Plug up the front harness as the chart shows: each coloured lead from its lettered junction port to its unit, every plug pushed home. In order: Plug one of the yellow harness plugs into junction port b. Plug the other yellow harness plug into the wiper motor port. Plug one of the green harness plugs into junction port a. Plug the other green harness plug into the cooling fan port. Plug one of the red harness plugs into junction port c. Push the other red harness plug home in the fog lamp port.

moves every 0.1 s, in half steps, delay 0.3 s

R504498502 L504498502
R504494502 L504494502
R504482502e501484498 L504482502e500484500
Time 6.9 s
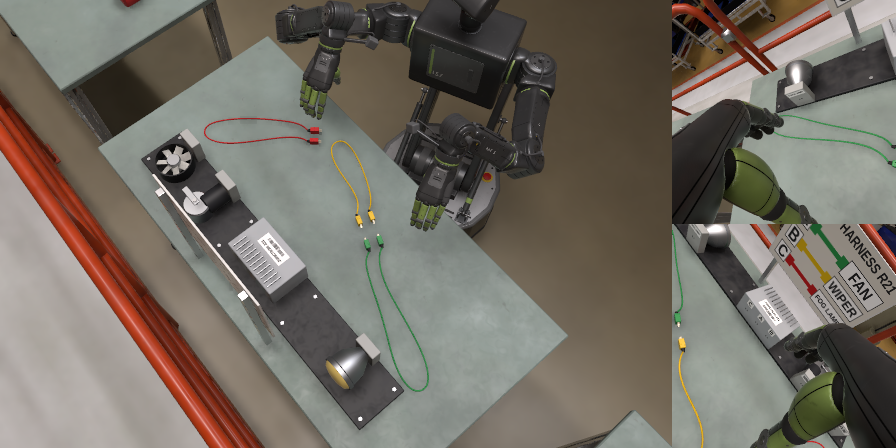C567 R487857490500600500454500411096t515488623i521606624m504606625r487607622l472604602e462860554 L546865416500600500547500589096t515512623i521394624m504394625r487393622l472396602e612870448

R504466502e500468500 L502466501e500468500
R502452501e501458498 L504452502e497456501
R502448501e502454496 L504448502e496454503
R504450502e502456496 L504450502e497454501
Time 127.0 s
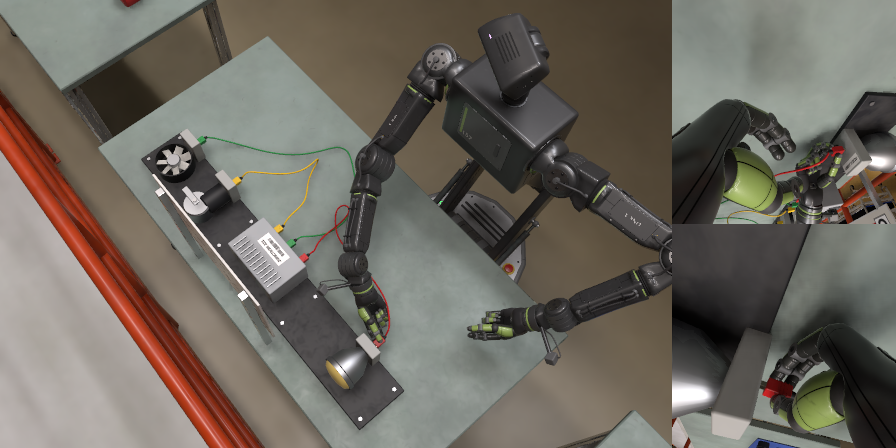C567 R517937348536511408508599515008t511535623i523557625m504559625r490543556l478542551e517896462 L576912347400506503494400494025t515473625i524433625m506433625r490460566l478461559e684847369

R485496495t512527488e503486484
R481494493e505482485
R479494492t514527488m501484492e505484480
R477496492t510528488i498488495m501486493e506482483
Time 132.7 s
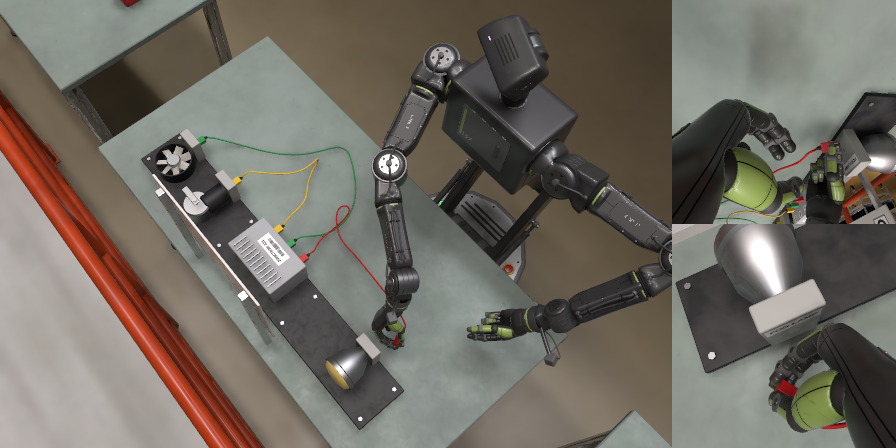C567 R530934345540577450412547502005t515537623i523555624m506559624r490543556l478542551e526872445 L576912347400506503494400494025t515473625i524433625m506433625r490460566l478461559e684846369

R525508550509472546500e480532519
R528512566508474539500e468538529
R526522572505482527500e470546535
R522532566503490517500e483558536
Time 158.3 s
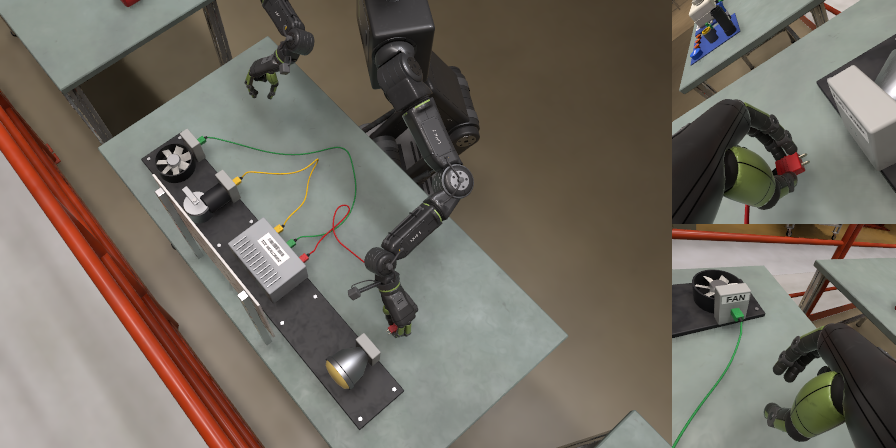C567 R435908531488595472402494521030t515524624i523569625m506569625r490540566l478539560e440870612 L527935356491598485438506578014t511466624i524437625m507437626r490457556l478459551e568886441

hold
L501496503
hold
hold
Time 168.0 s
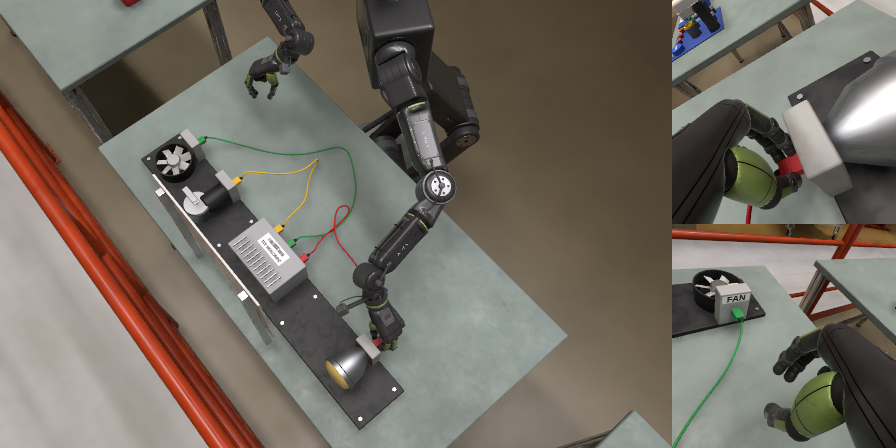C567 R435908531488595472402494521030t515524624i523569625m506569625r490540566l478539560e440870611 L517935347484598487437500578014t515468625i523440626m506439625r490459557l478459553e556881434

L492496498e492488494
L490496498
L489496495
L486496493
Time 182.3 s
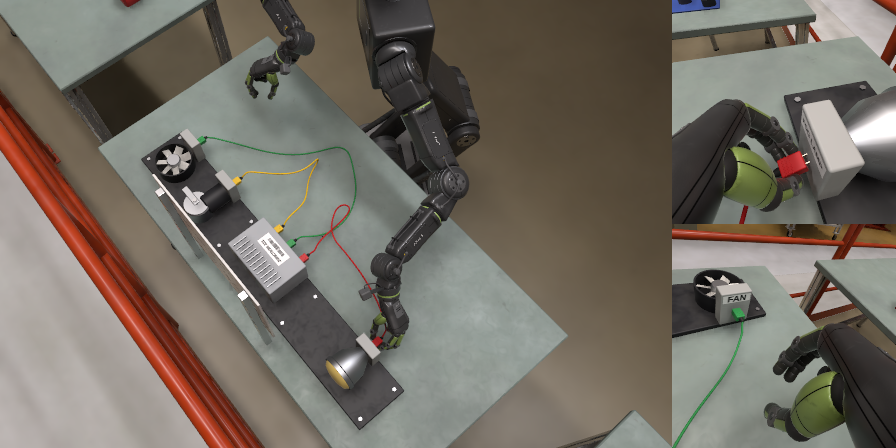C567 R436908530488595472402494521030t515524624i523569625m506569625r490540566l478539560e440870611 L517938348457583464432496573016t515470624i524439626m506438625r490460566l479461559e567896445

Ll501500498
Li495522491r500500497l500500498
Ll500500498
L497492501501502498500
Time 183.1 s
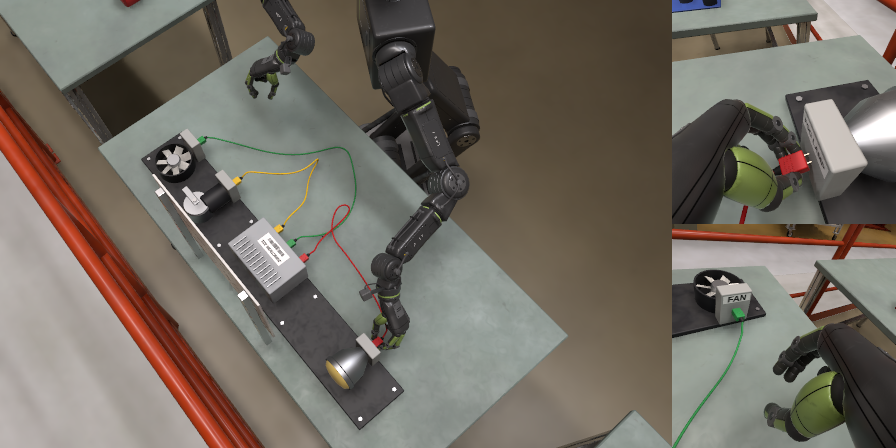C567 R436908530488595472402494521030t515524624i523569625m506569625r490540566l478539560e440870611 L518938348457583465431495573013t516468624i528441625m511439624r490460559l479460554e567896445

L496486500510502487500
L496488500510502487500
L495488502513502486500r499499499
L493488501510502489500
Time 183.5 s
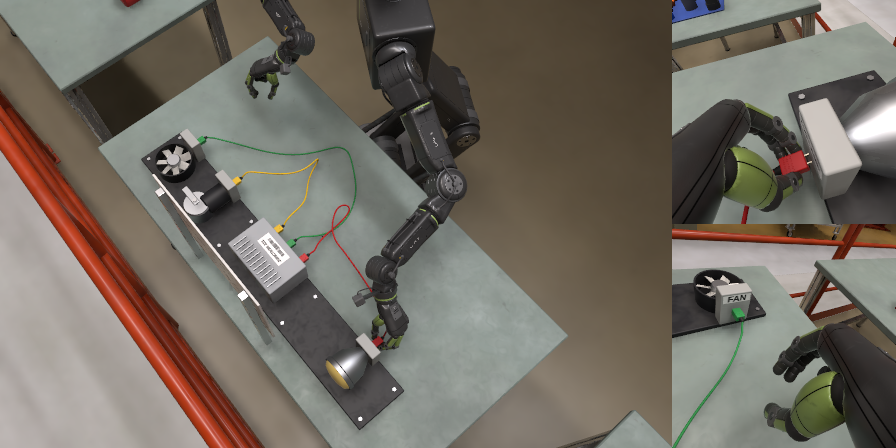C567 R436908530488595472402494521030t515524624i523569625m506569625r490540566l478539560e440870611 L518937348466590473431496572013t517468624i528441625m511439624r490459557l478459552e564890440

L492490498
L489492499t506461479r500499500l500500499
L487492498
L486492498
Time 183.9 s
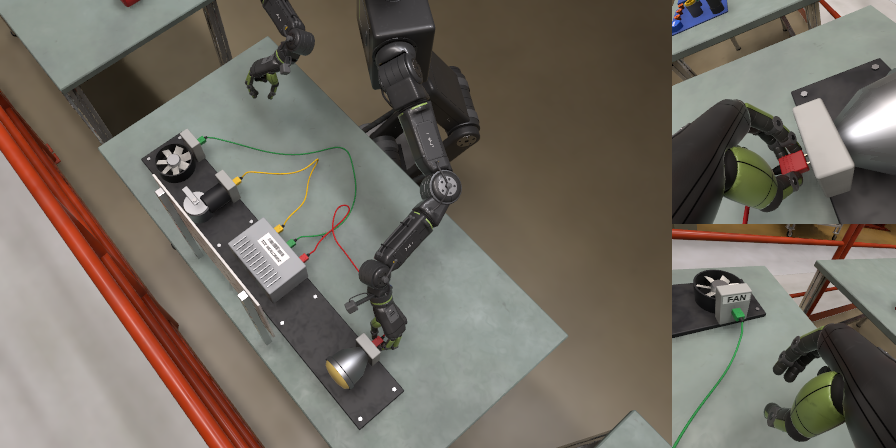C567 R436908530488595472402494521030t515524624i523569625m506569625r490540566l478539560e440870611 L518936348475595481431496572013t517468624i528440625m511439625r490458556l478458551e559886437

L484492497
L482492496t508461479i492522490m494521489
L480492495
L478492494
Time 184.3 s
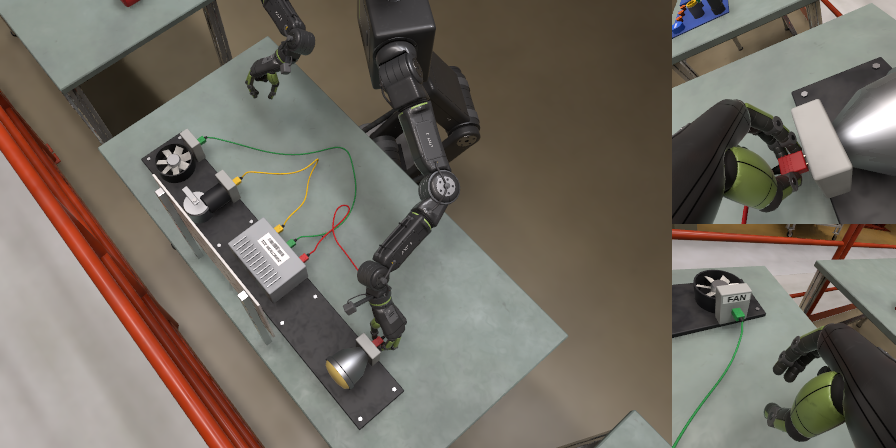C567 R436908531488595472402494521030t515524624i523569625m506569625r490540566l478539560e440870611 L517936347476595482431496572013t516468624i528441625m511439625r490457556l478458551e558885436

L479492492t510461480
L481492493
L479492492
L477492492
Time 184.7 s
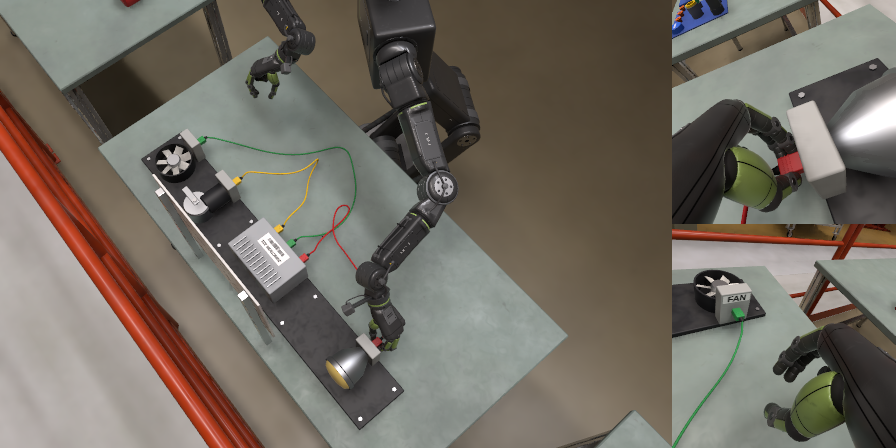C567 R436908531488595472402494521030t515524624i523569625m506569625r490540566l478539560e440870611 L516936347476595482431496572013t515468624i525440626m511439625r490457556l478458551e557884435

L476492491t506461480i495521491m495519491
L474492490
L472492489
L474494490
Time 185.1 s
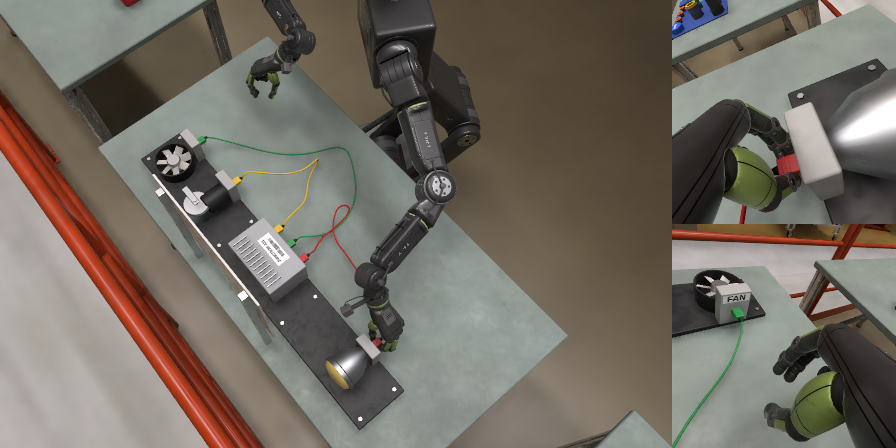C567 R436907531488595472402494521030t515524624i523569625m506569625r490540566l478539560e440870611 L516936346476596482431496572013t514468624i525440626m510439625r490457556l478458551e555884434

hold
L476494491
hold
hold
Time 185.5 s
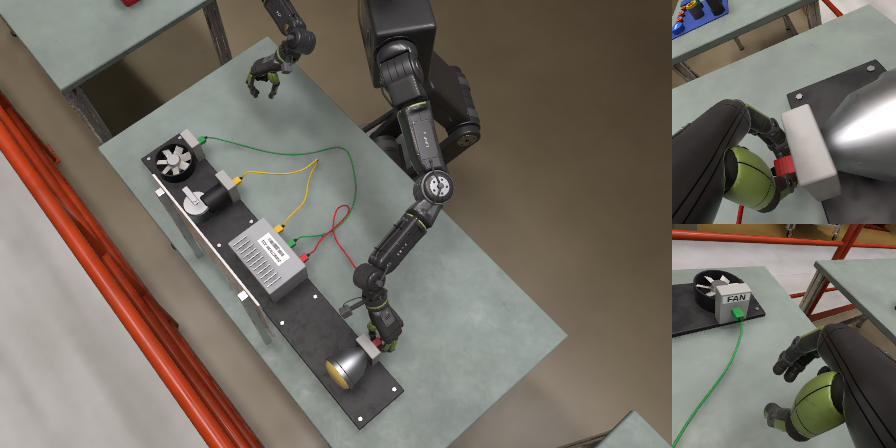C567 R436907531488595472402494521030t515524624i523569625m506569625r490540566l478539560e440870611 L515936346477596482430496572013t510467623i523440625m510439625r490457556l478458551e554883434

L481494493
L486494498
L491494500
L495494502
L496496505
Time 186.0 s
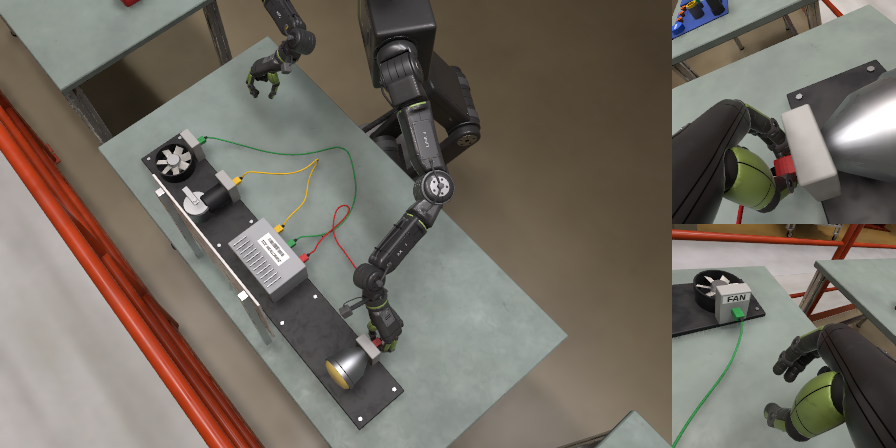C567 R436908531488595472402494521030t515524624i523569625m506569625r490540566l478539560e440870611 L515936346477596482430496572013t510467623i523440626m510439625r490457556l478458551e554883434

L496494505
hold
hold
L497496505
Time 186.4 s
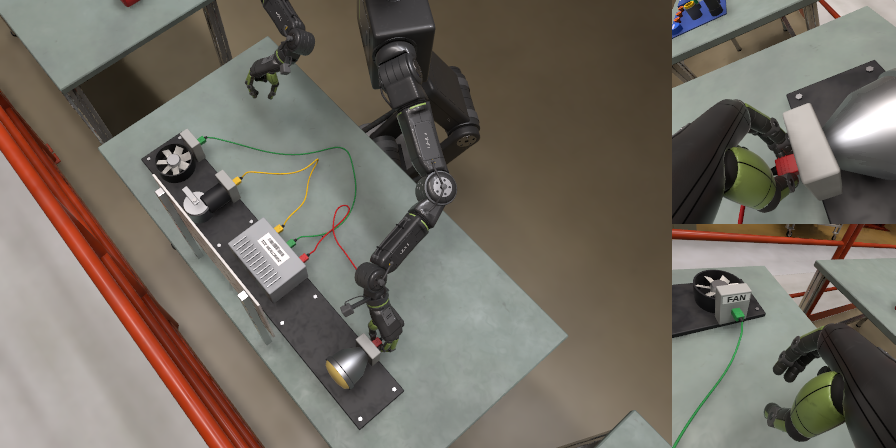C567 R436908531488595472402494521030t515524624i523569625m506569625r490540566l478539560e440870611 L516936346475595482431496572013t512467623i524440626m511438625r490457556l478458551e556884435

L501496507
L503496508t507462480i496522490m494520490e506494501
L505496509
hold
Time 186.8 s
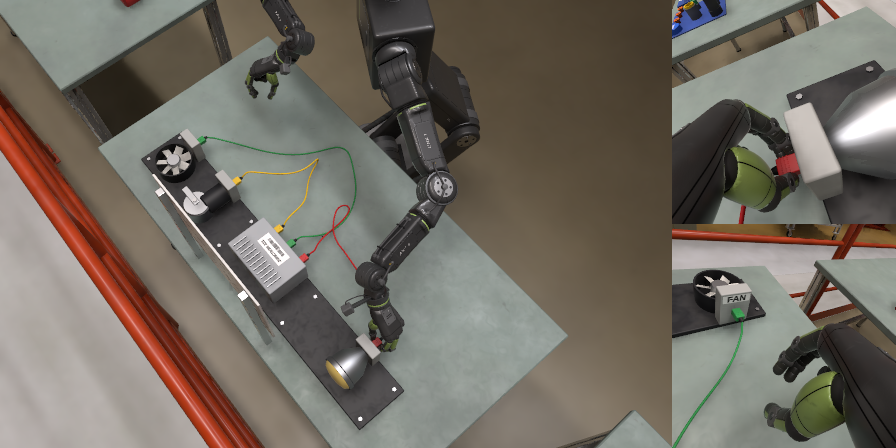C567 R435908531488595472402494521030t515524624i523569625m506569625r490540566l478539560e440870611 L516936346475595481431496573013t513467623i524440626m511438625r490457556l478458551e557885435

hold
Lt506462480i500524489m503520489
hold
Lt502470487i499518492m501515492
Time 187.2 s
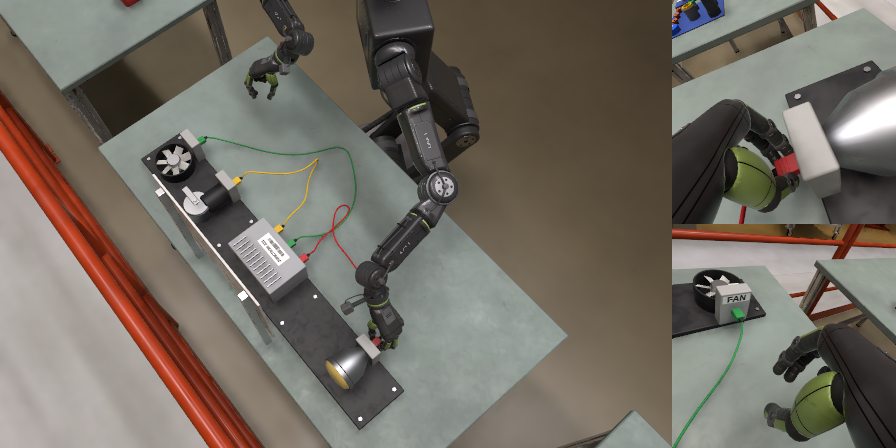C567 R435908531488595472402494521030t515524624i523569625m506569625r490540566l478539560e440870612 L515936347475595481432496573013t512467623i519439626m501439625r490457556l478458551e558884436

L500494504t499489497i495506498m494507498
L498494504t498500500i495499500m492501500
L501496503t500502500i498497500m496499500
Lt500503499i499496500m498497499
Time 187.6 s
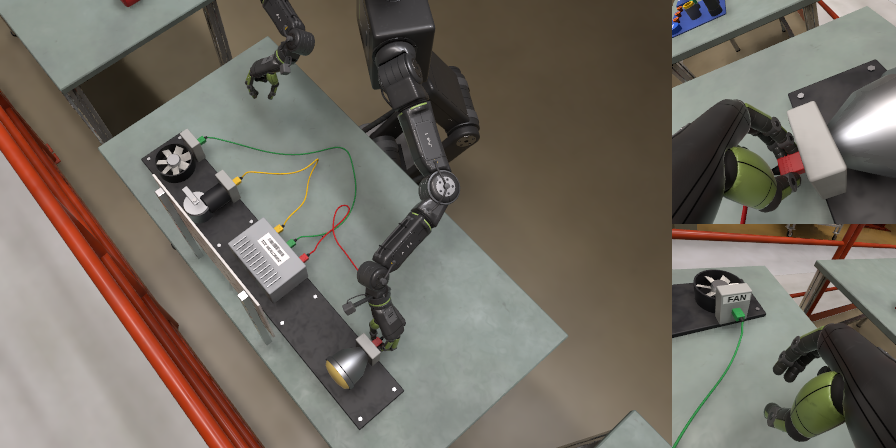C567 R436908530488595472402494521030t515524624i523569625m506569625r490540566l478539560e440870612 L516936347475595481432496573014t514468624i524440626m508439625r490457556l478458551e559884436

Lt501508499i499491499m499491499r500501502l501501502
Lt502508500i501492500m502490500r500503504l500501503
Lt502505501i503495500m503494500r500502506l501502506
L503492504t502500501i504500500m504499500r500501508l501502507
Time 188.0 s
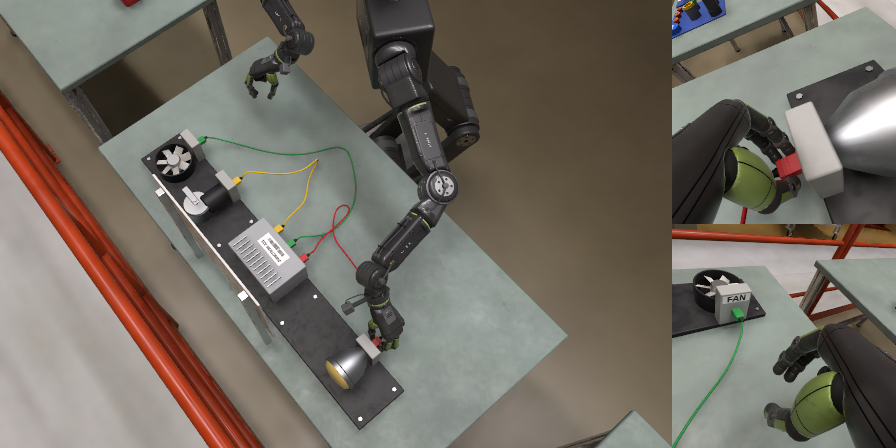C567 R435908531488595472402494521030t515524624i523569625m506569625r490540566l478539560e440870612 L516936347475595481432496573020t513471624i520435626m502436625r490457556l478458551e558884435

L506472507t501491499i502504499m503505499r500500505l501501505
L513450510t500497500i501503500m501503500r500500504l500500503
L532432513t501492498i500504499m500503499r500500501
L555424515t501490498i499505499m500503499r500500499l500500499
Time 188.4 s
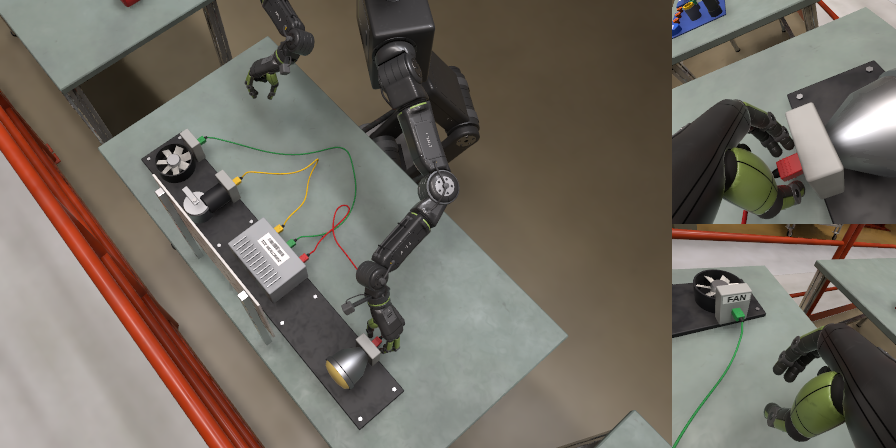C567 R435908530488595472402494521030t515524624i523569625m506569625r490540566l478539560e440870611 L516935347475595482432496573033t515477624i523430625m505429625r490460564l479461558e558884436

L575434513t501495499i499501499m500500499
L588448511t500507501i500495501m500495501r500500499l501500500e543504520
L583458506t499524502i501481501m500483501r500500501
L568466506t499523502i501482501m500484501
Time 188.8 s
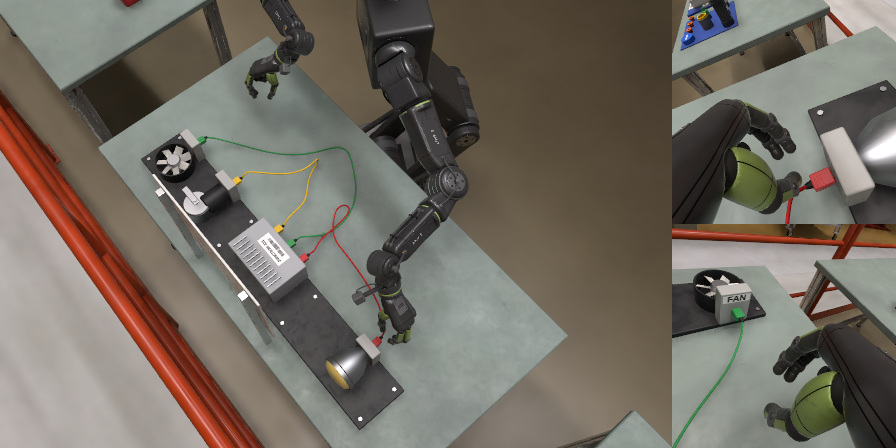C567 R435908531488595472402494521030t515524624i523569625m506569625r490540566l478539560e440870611 L525920349475595481432496573017t516466622i523435624m506433624r490460565l478461559e564884438

L550476506l500500501
L533482505
L518488504
L505494503
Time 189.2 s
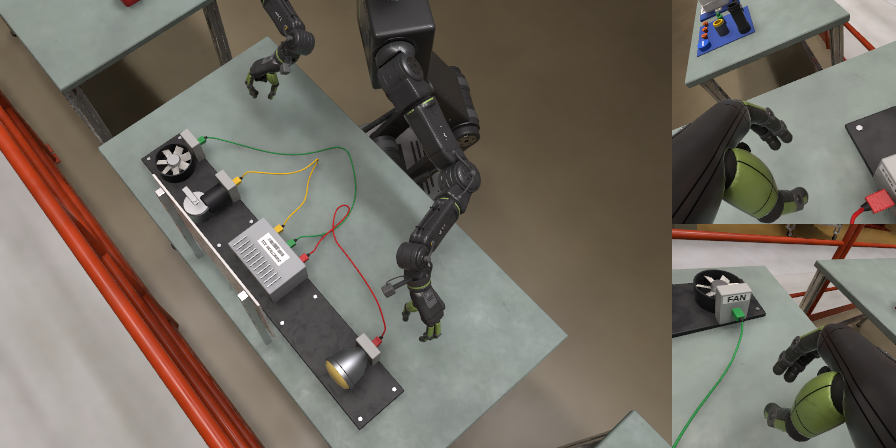C567 R436908531488595472402494521030t515524624i523569625m506569625r490540566l478539560e440870611 L542912350475595481432496573054t515487624i524418625m506418625r490460566l479461559e572885443

hold
hold
hold
hold
L498498504
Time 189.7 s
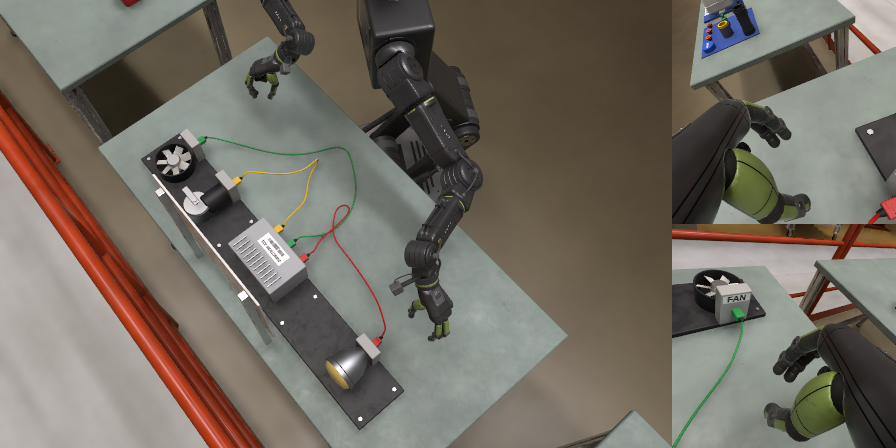C567 R435908531488595472402494521030t515524624i523569625m506569625r490540566l478539560e440870611 L545911351475595481432496573060t515491625i524416625m506416625r490460566l479461560e574886444

L496498503
hold
hold
hold
L477508502501500498500t500488500i500511500m500510500
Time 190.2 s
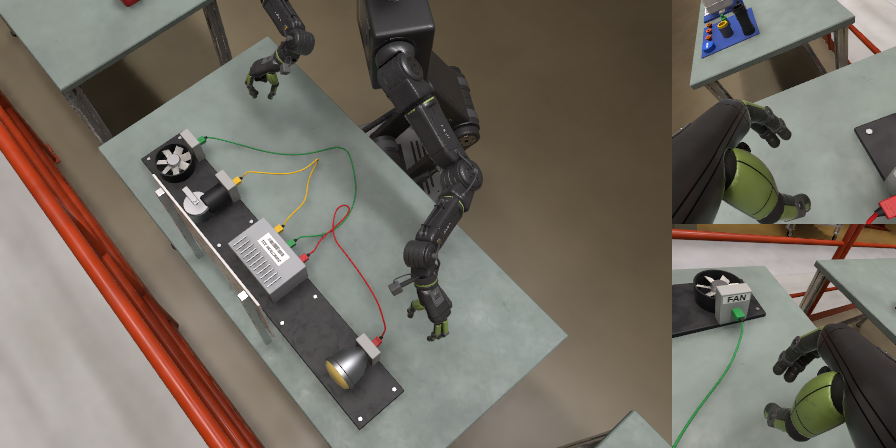C567 R436908531488595472402494521030t515524624i523569625m506569625r490540566l478539560e440870611 L544911351475595481432496573060t515491625i524416625m506416625r490460566l479461560e574886444

L448522502t500487500i500512500m500512500
L422536501500500496500t500488500i500512500m500512500e470490479
L409546501498500495500t500495499i499502500m500502500e460486472
L418544501498500495500t501482496i499508498m500508498r500500498l500500498e456488475
L437540501t500497499i500503499m500502499r500500501l501500500e462486478
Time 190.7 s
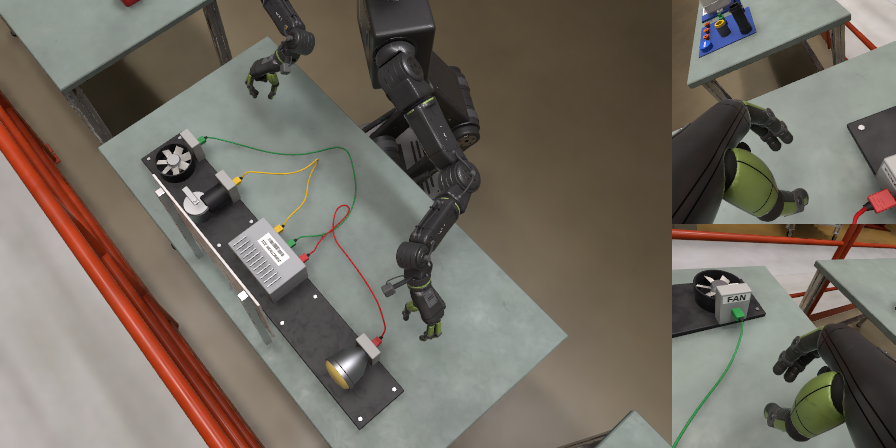C567 R436908531488595472402494521030t515524624i523569625m506569625r490540566l478539560e440870611 L539913351476595482432497573044t515483625i524424626m506424625r490460566l479461560e571886442

L462536500t501488497i500509498m500508498r500500498l500500498e474492485
L483530499500500500500t500508502i501498501m500498501r500500501l500500501e481502493
L491526496i500497501e483500494
L492528494m500496502
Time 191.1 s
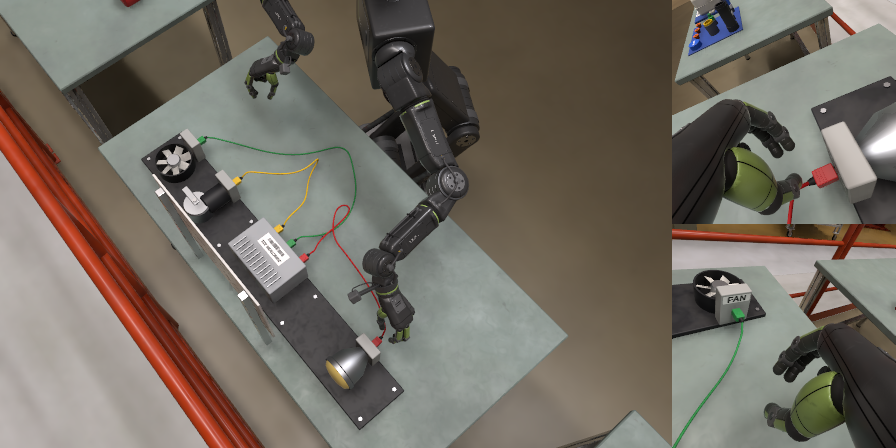C567 R435908530488595472402494521030t515524624i523569625m506569625r490540566l478539560e440870611 L521924350480596481431500573022t515469623i523432624m506432624r490460565l479461559e563882437

L492524494
L493518497
L496512498
L500508500
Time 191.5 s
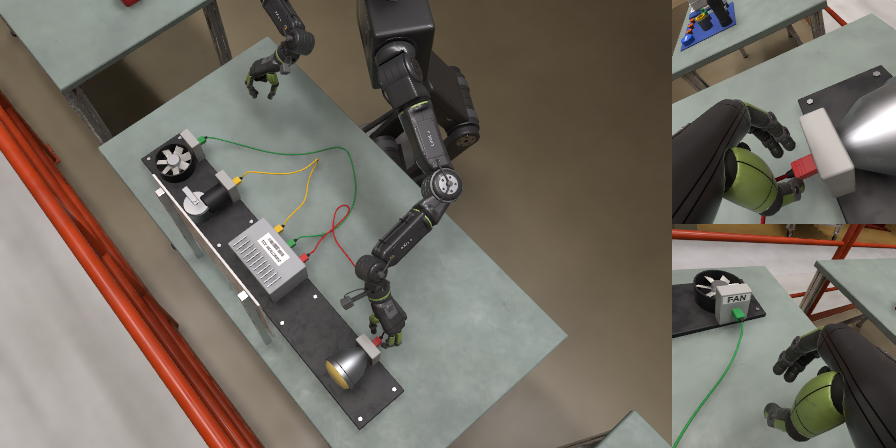C567 R435908531488595472402494521030t515524624i523569625m506569625r490540566l478539560e440870611 L518931349480596481431500573030t515475624i524430625m506430625r490460566l478461559e560882436

L502502501
Lt500494500i500504500m500505500
hold
Lt500494500i500504500m500506500
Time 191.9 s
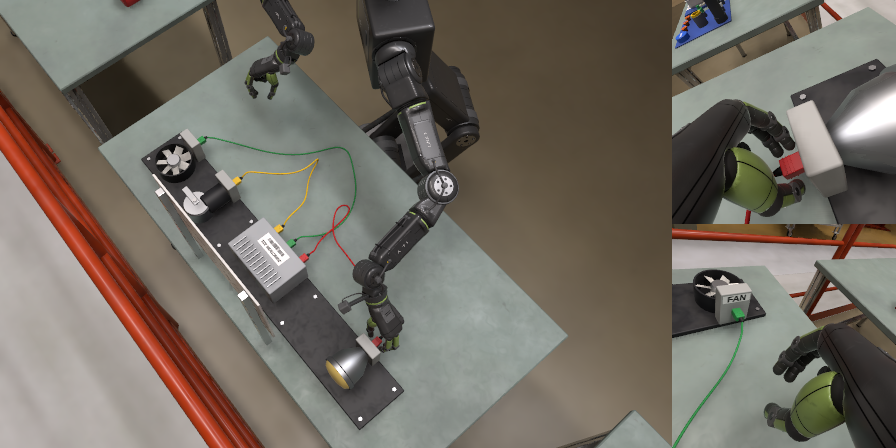C567 R435908531488595472402494521030t515524624i523569625m506569625r490540566l478539560e440870611 L516935347480596481432500573032t515476624i524430625m506429626r490460566l478461559e558883435

Lt500495500i500504500m500506500
Lt500496500i500504500m500506500
Lt500498500i500504500m500503500
Lt500501500i500505500m500500499
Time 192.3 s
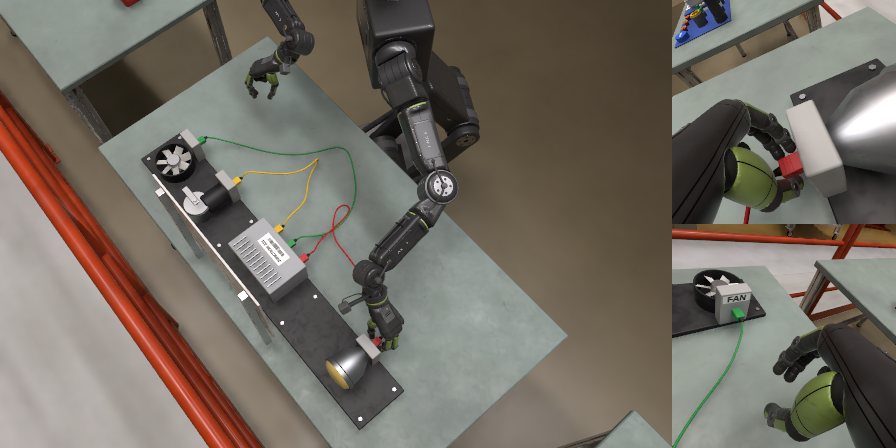C567 R435908531488595472402494521030t515524624i523569625m506569625r490540566l478539560e440870611 L516935347480596481432500573022t515471625i524434625m506434626r490460566l478461559e557883435

Lt501484495i499506498m500509496r500500499l500500499
Lt503468487i498513495m499516493r500500497l501500497
Lt505457477i497519491m499522489
Lt505459478r500500497l501499497
Li497520492r500500497l501499497
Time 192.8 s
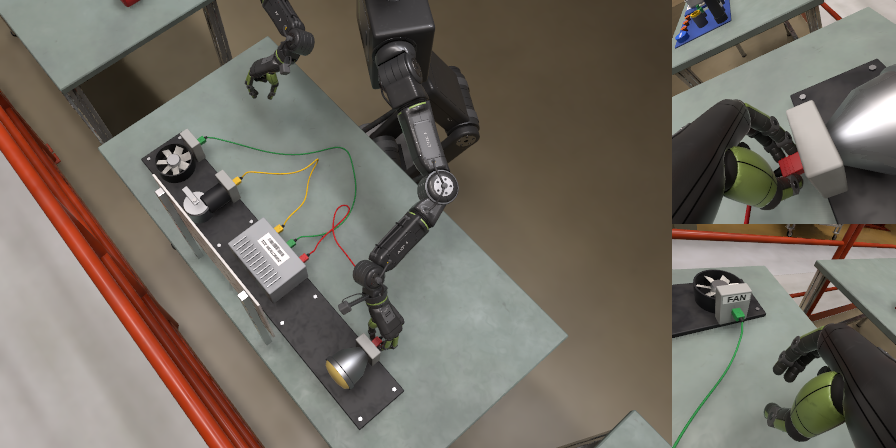C567 R435908531488595472402494521030t515524624i523569625m506569625r490540566l478539560e440870611 L516935347480596481432500573017t515469625i524438626m506438625r490460566l478461559e557883435

Lm505517491
Lr500500497l500500498
Lt505461478m504519490r500499497l500500498
hold
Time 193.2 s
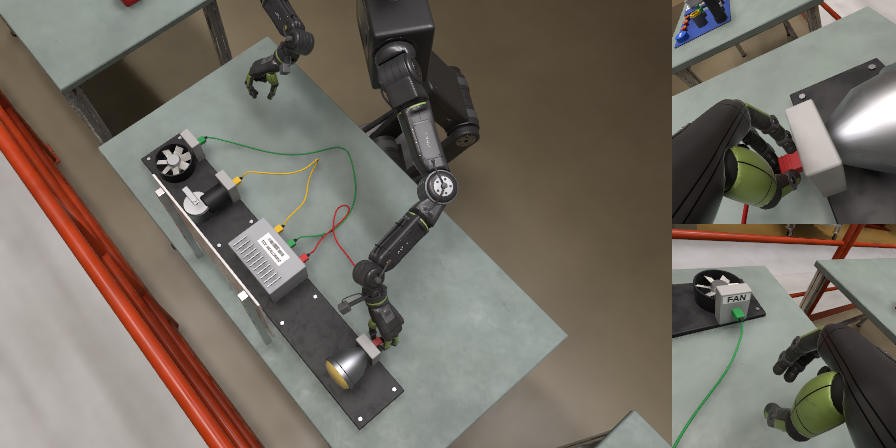C567 R435908531488595472402494521030t515524624i523569625m506569625r490540566l478539560e440870611 L516936347480596481432500573011t515465624i524437625m500442624r490460562l479460555e557883435

hold
L495492497499508502500t503461479i495522491r500499498l500499499
L491492496497512501500
L487492494497508501500
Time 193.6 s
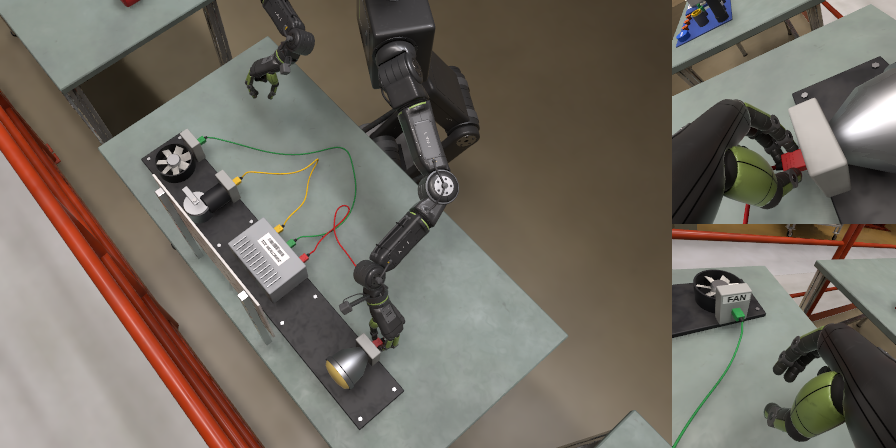C567 R436908531488595472402494521030t515524624i523569625m506569625r490540566l478539560e440870611 L517936348480596482431500573011t517465623i525437625m507439626r490459558l479460553e558883435

L484492492r499499499l500499499
L480492491
L478492490
L476492486
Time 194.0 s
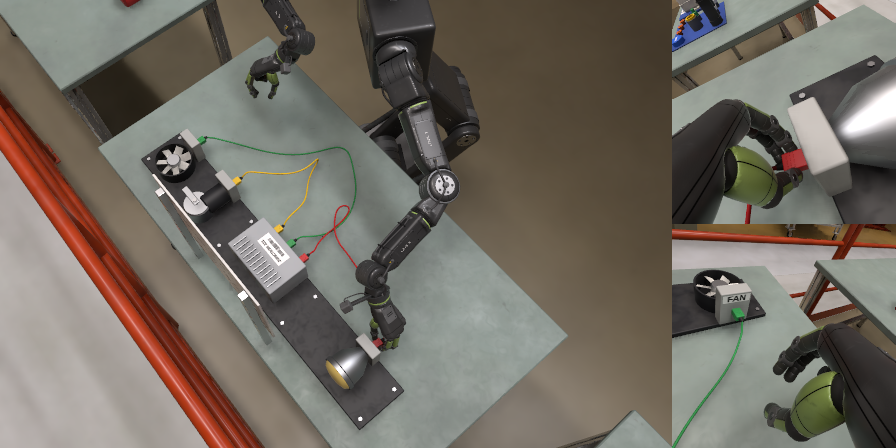C567 R436908531488595472402494521030t515524624i523569625m506569625r490540566l478539560e440870611 L517936348480596483434500575012t518465624i524437625m507440625r490458557l479459552e558883435

L474492485
L470492484
L468492483
L468492483
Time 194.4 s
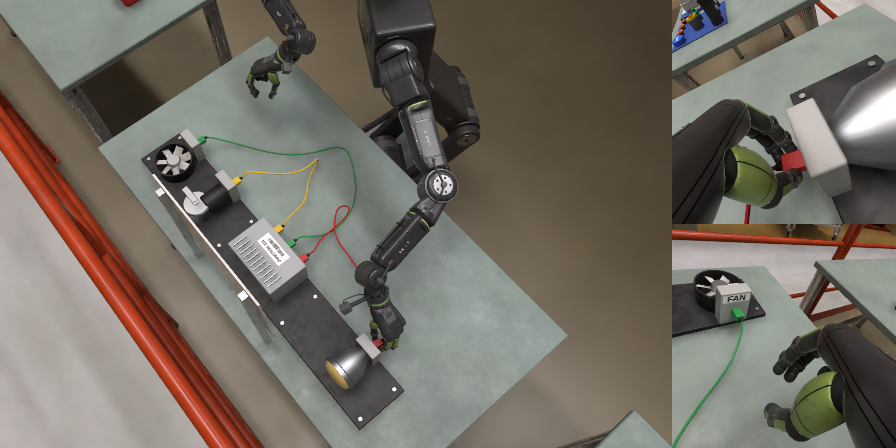C567 R436907531488595472402494521030t515524624i523569625m506569625r490540566l478539560e440870611 L517936347481597483434500575011t517465624i523438625m507440625r490458556l478458551e556882434

hold
L473494487
L476494489
L479494492
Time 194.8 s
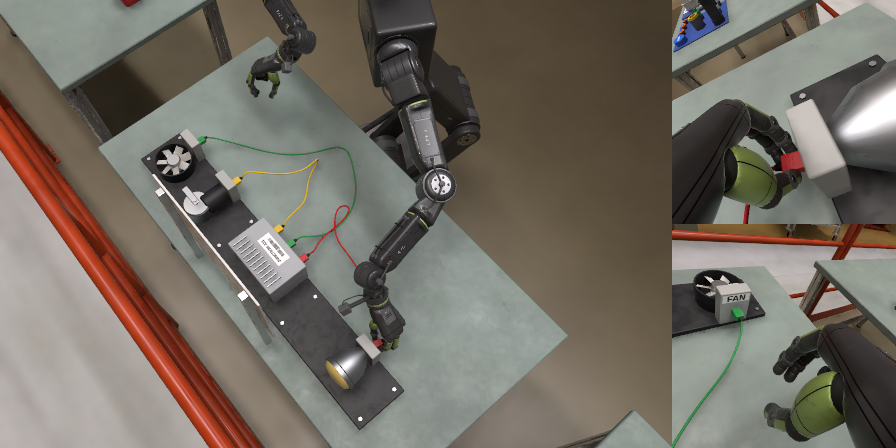C567 R436907531488595472402493521030t515524624i523569625m506569625r490540566l478539560e440870611 L517936347481597484433500574011t516465624i523438625m506440625r490458556l478458551e555882434

L483494494
L483494494
L482494496
hold
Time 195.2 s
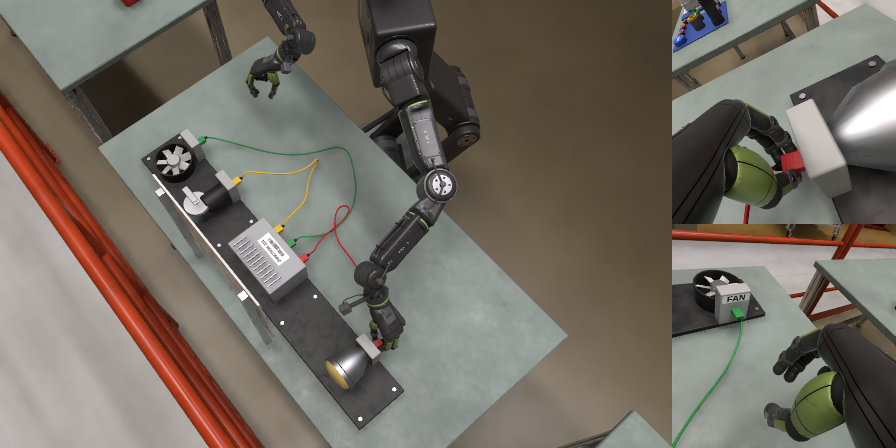C567 R436908531488595472402494521030t515524624i523569625m506569625r490540566l478539560e441870611 L517936347481597483434500575011t516465624i523438625m506440625r490458556l478458551e556882434

hold
L480494495498502504500
L478494494498498504500
L478494494496494503500
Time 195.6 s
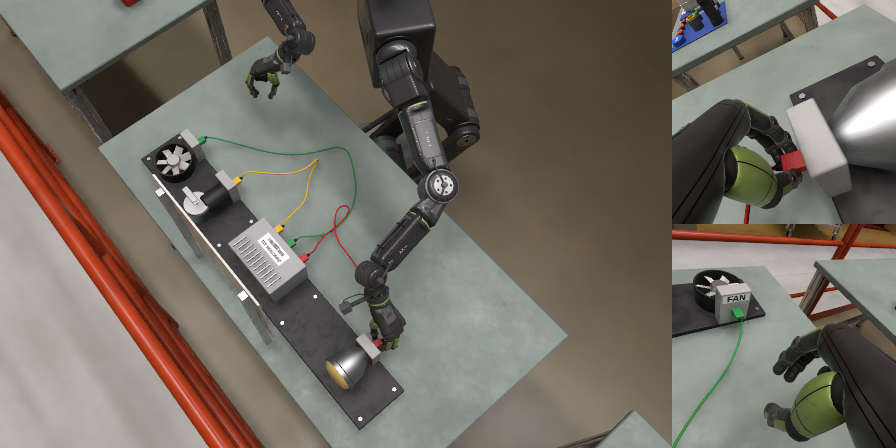C567 R436908531488595472402494521030t515524624i523569625m506569625r490540566l478539560e440870611 L517936347480597483434500575011t517465624i523438625m506440625r490458556l478458551e557883435

L476492495496492503500
L476492495498494504500
L477492493498496504500
L477492493496498503500
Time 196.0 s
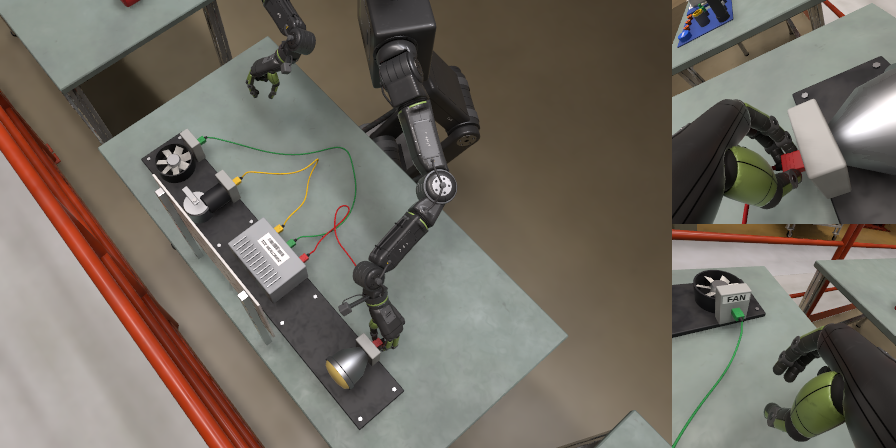C567 R436908531488595472402494521030t515524624i523569625m506569625r490540566l478539560e440870611 L517936347481597482430500571012t516465624i523438625m507440625r490458556l478458551e556882434

hold
hold
L477492492498502504500
L477492493498498504500e488486492
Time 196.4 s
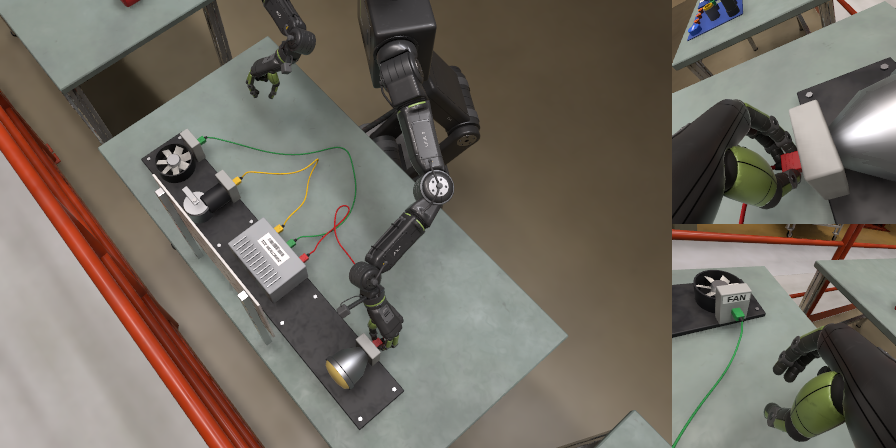C567 R436907531488595472402494521030t515524624i523569625m506569625r490540566l478539560e440870611 L517936347483597481426500568012t516465624i523438625m507439625r490458556l478458551e554882433

L474492494496496505500
L472492493496494503500
L472492493498496504500
L475492493497500505500
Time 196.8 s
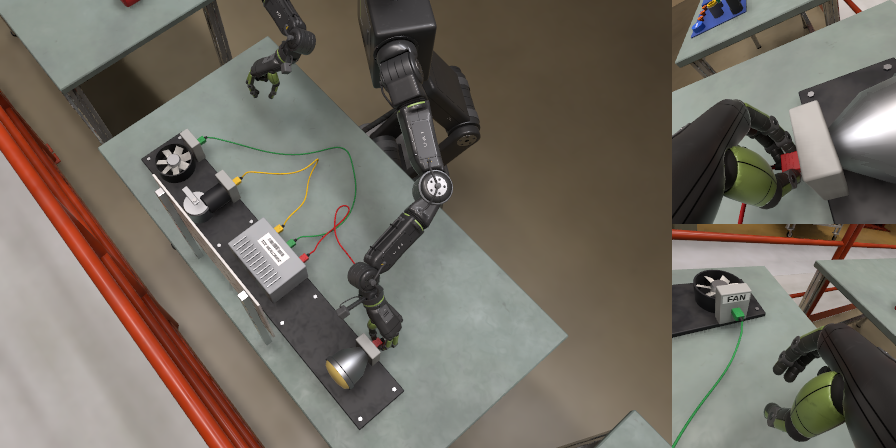C567 R436908531488595472402494521030t515524624i523569625m506569625r490540566l478539560e440870611 L516936348483597481424500565012t516465624i523438625m507439625r490458556l478458551e553881433

hold
L475492493496504505500
hold
hold
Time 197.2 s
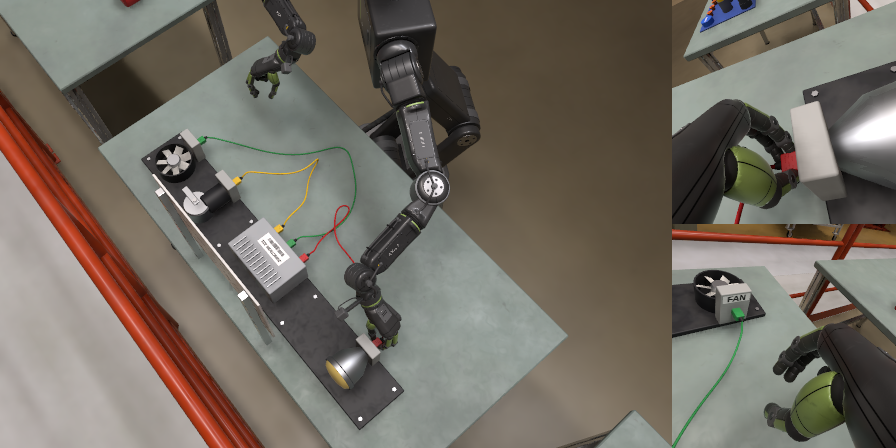C567 R436907531488595472402494521030t515524624i523569625m506569625r490540566l478539560e440870611 L516936348484597480421500562012t515465624i523438625m507439625r490458556l478458551e551880432

L481494493
L486494496
L489494499
L493494501
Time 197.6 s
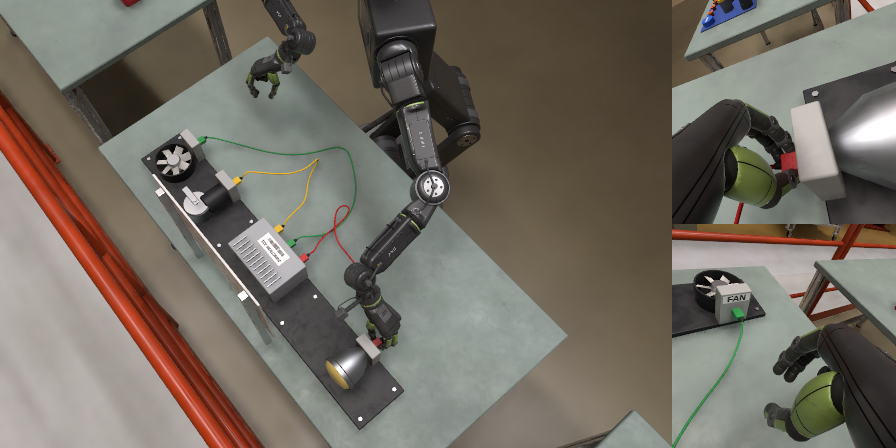C567 R436907531488595472402494521030t515524624i523569625m506569625r490540566l478539560e440870611 L516936348485597480421500561012t515465624i523437625m507439625r490458556l478458551e551880432

hold
hold
L495494502t503469486i498516494m498517492
L497494505t501489497i499506499m499506498
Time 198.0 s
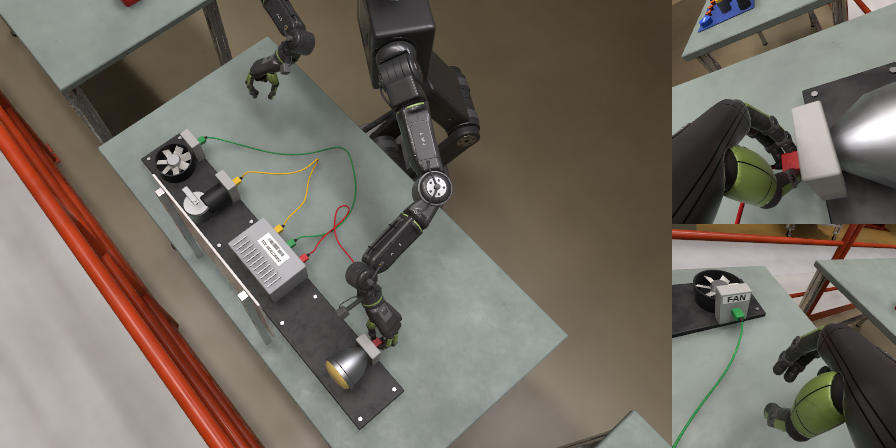C567 R436908531488595472402494521030t515524624i523569625m506569625r490540566l478539560e440870611 L516936348483596479422500562012t516465624i524437625m507439625r490458556l478458551e553881433

Lt500501500i500499500m500499500
Lt500503500i499497500m501497500
Lt500505500i499496500m501495500
Lt499514499i499489499m501488499r500501502l501502502
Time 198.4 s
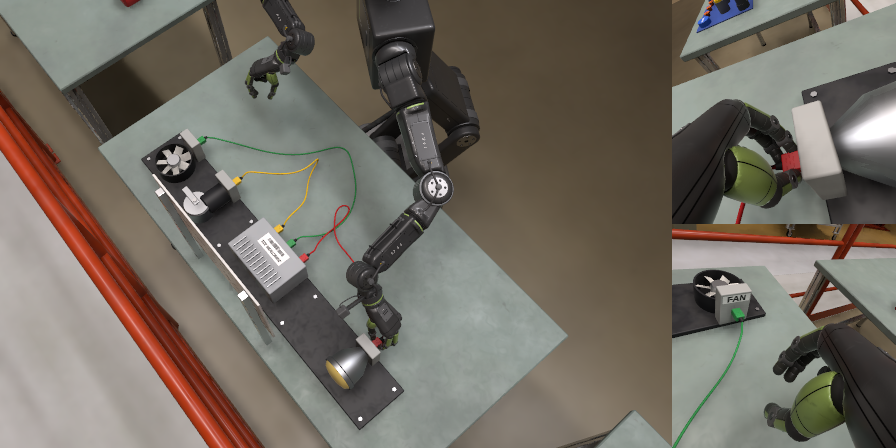C567 R435908530488595472402494521030t515524624i523569625m506569625r490540566l478539560e440870611 L516936348483596479422500563013t516466624i524436626m506438626r490458556l478458551e554881433

Lt499511500i499488499m501488499r500502506l501503503
Li500495499m500490499r500500505l500501504
Li500502500m499499500r500500503l500501503
L503492504t500498501m499504501r500500505l500500505
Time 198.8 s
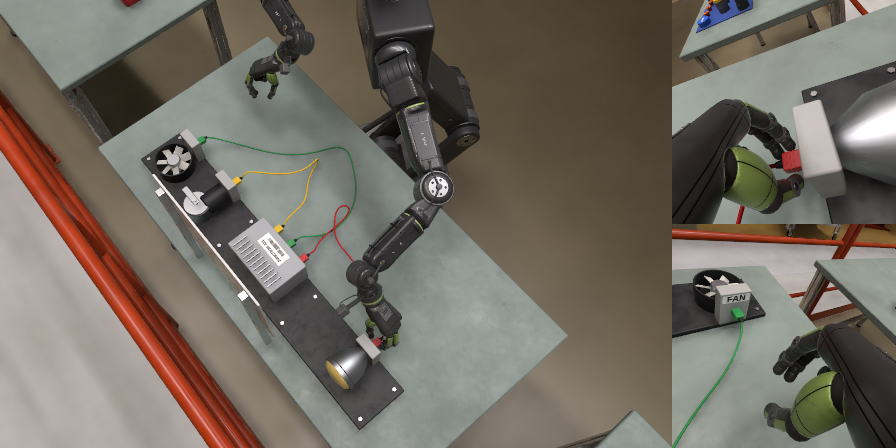C567 R435908531488595472402494521030t515524624i523569625m506569625r490540566l478539560e440870611 L516936348482596479422500563030t516474624i523428625m507430625r490459557l478459552e554881433

L508476506i500504501m500504501
L513456510m500504500
L527438513t500493498i500503499
L544428514t500490498i500505499m500504499r500500499l501500499
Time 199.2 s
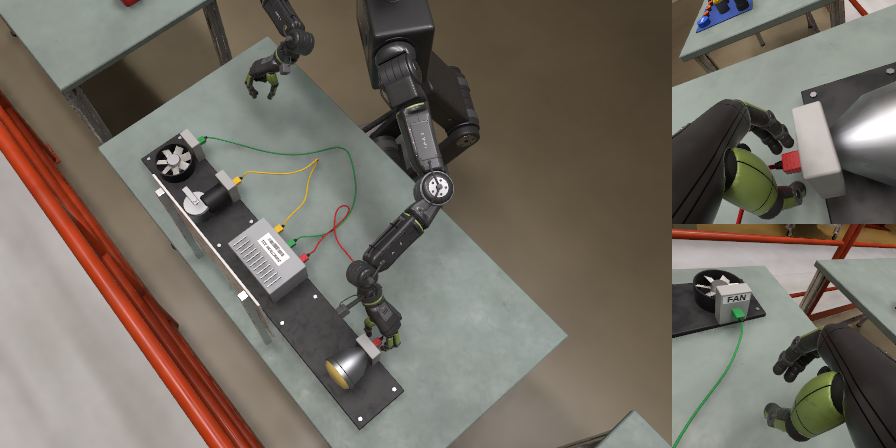C567 R435908531488595472402494521030t515524624i523569625m506569625r490540566l478539560e440870611 L516935348482596479422499563036t515478624i523427625m506427625r490459564l478461557e554881433

L571432514t500495498i500501499m500501499e546506520
L592446510t500506500i500496500m500496500r500501500l501500500e551510524
L591458508t499521502i500484501m500485501r500500501l500500501e544510523
L576464507m500486501r500500501e534506518
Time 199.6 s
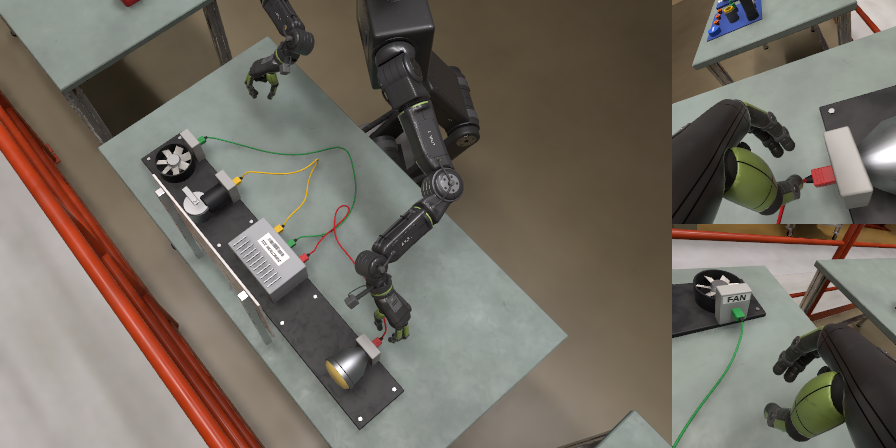C567 R435908531488595472402494521030t515524624i523569625m506569625r490540566l478539560e440870611 L524921350482596479422500563024t515470623i523432625m506431625r490459565l479461559e560882436

L555472506l500500501
L538482505t500505500
L521490503
hold
